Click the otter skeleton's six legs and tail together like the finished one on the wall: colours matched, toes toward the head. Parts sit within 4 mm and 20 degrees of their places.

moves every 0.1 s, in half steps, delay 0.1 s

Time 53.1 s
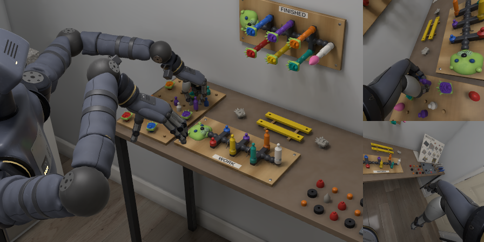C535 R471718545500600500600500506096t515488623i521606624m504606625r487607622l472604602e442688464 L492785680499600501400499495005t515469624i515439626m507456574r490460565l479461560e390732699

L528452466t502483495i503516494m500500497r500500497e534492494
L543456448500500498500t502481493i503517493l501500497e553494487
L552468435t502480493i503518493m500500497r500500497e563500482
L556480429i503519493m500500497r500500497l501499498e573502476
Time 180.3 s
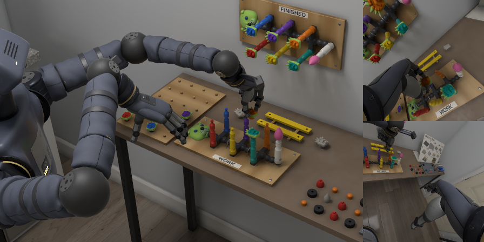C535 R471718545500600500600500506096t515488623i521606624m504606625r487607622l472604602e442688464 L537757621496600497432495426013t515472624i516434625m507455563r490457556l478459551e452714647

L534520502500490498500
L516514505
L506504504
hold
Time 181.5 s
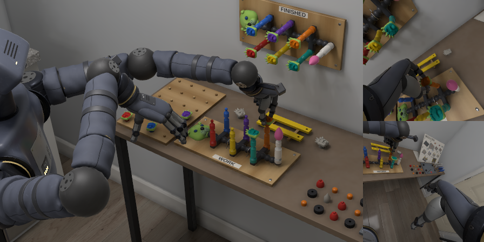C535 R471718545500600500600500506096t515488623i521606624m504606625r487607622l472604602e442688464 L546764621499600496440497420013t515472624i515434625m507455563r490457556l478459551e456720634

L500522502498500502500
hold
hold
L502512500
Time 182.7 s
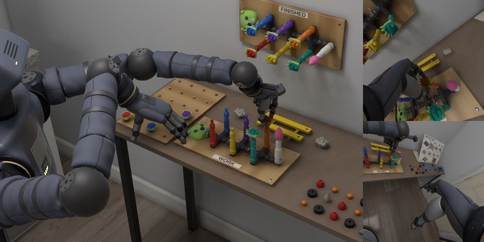C535 R471718545500600500600500506096t515488623i521606624m504606625r487607622l472604602e442688464 L546764621499600496440496420019t515477625i515429625m507455563r490457556l478459551e456720635

L494476502500502500500m500502508r500502507l500501504
L476474509500508500500m500500506l500501503
L455478521502516500500m500499504r500499503l500500502e473480584
L434486532502522500500r500500502e458484609
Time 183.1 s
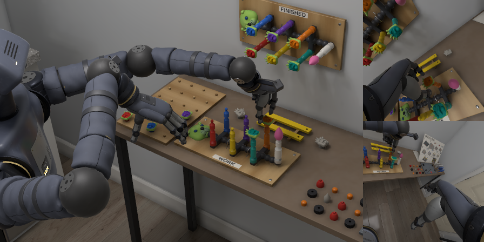C535 R471718544500600500600500506096t515488623i521606624m504606625r487607622l472604602e442688464 L544760622499600496438496421027t515483625i515424625m507457571r490459563l478460555e455718639

L418492539500528500500r500500502l501500502e445492619
L412494545500530500500m500500501e432498618
L411496549500532500500l500500502e424504610
L413498553500532500500r500501501e417506601
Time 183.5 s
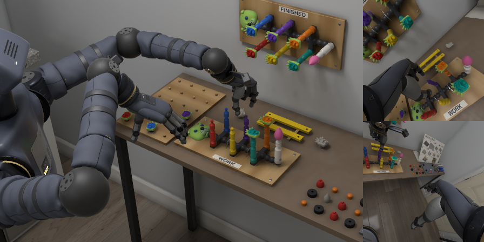C535 R471718545500600500600500506096t515488623i521606624m504606625r487607622l472604602e442688464 L525758632499600498422498437028t515483625i515424625m507456574r490459565l479460558e439716669

L415498557500532502500
L417498563500530502500
L419500565500530500500l501501501
L422500566500530500500
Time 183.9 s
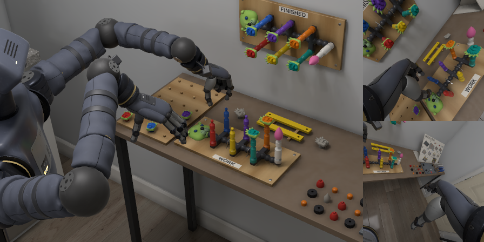C535 R471718545500600500600500506096t515488623i521606624m504606625r487607622l472604602e442688464 L509758643499600498411498454028t515483625i515424625m507456574r490460566l478460559e424718684

L422500568500530500500
L424498568500532500500
L424500568500532500500
L426502570500530500500
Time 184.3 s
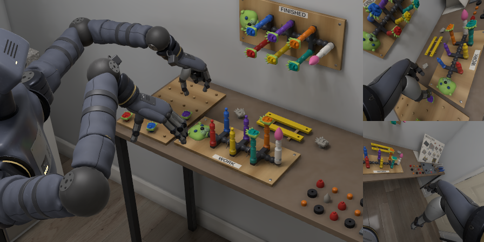C535 R471718545500600500600500506096t515488623i521606624m504606625r487607622l472604602e442688464 L491758657499600499403499477028t515483625i515424625m507456574r490460566l479461560e400722696

L428508572500530500500
L430516572502530500500
L430526570502530500500
L435542564500532500500
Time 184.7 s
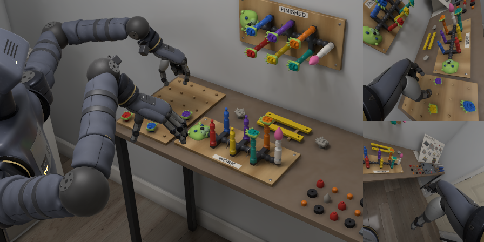C535 R471718545500600500600500506096t515488623i521606624m504606625r487607622l472604602e442688464 L473761675499600500400499502028t515483625i515424625m507456574r490460566l479461560e371727700

L445556557500532500500e431518492
L460564542500528500500e454516493
L475566525502524500500
L489558513502518500500
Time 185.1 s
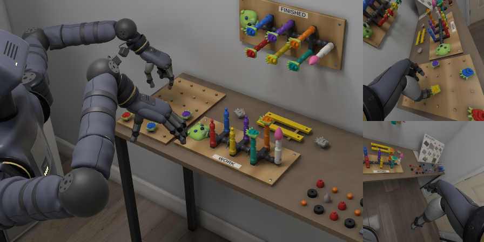C535 R471718545500600500600500506096t515488623i521606624m504606625r487607622l472604602e442688464 L462773686500600499403500524028t515483625i515424625m507456574r490460566l479461560e360730698

L496546504500512500500
L498524500500508500500
hold
L500500500
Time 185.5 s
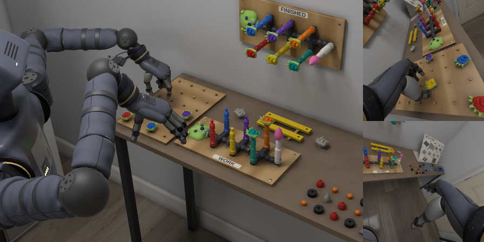C535 R471718545500600500600500506096t515488623i521606624m504606625r487607622l472604602e442688464 L461781687500600500405500532028t515483625i515424625m507456574r490460566l479461560e360730698

hold
L500502500
L500516500
L500530500
L500534500
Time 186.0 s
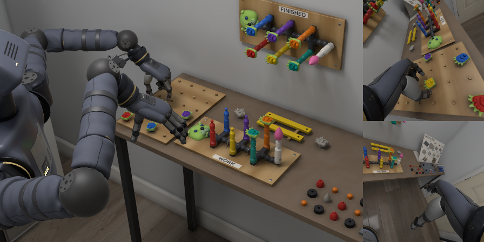C535 R471718545500600500600500506096t515488623i521606624m504606625r487607622l472604602e442688464 L461784687500600500405500532028t515483625i515424625m507456574r490460566l479461560e360730698

L500530500t500495500i500504500
L500522500i500505500
L500512500t500495500
Lt500495500i500505500
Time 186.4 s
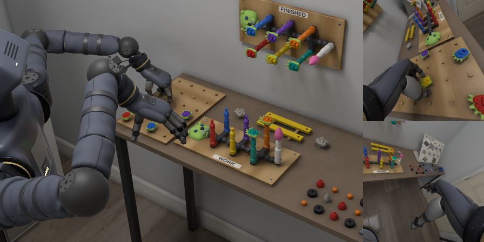C535 R471718545500600500600500506096t515488623i521606624m504606625r487607622l472604602e442688464 L461790687500600500405500532021t515479625i515428625m507456574r490460566l479461560e361730699

Lt500496500i500505500
Lt500495500
Lt500495500i500505500
Lt500495500i500505500
